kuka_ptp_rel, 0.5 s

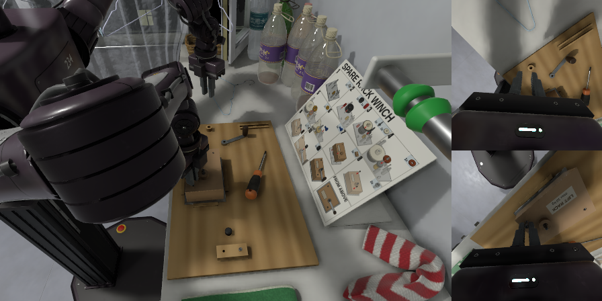R joints 116 22 -113 123 -66 13 -136, 358 -50 100, 1 0 -100, 58 81 0, 8. L joints 141 54 -139 121 -72 21 18, 415 271 155, 0 0 -100, 76 -65 0, 19. Torso joints 722. Base. Camera 411 -460 626, 6 69 -72, 100 -9 0

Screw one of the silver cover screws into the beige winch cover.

R: PTP_REL {A1 -1.34, A2 -0.44, A3 -1.00, A4 -0.31, A5 0.71, A6 -1.72, A7 -0.12}
R: GRIP(0.0)
